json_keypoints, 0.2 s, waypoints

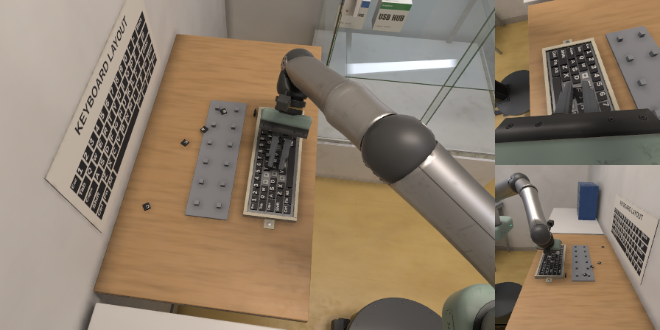R 509 -331 895, 11 74 -67, 99 -15 0, 15. Base. Camera 514 108 1652, 7 -49 -87, -99 -13 -1
{"arm": {"points": [495.4, -419.7, 975.4, 491.5, -328.8, 895.2, 525.8, -334.0, 895.2]}, "base": [0.0, 0.0, 0.000]}

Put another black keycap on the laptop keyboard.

{"arm": {"points": [506.7, -412.1, 972.4, 499.8, -322.5, 892.2, 519.8, -323.2, 892.2]}, "base": [0.2, 0.0, 0.000]}
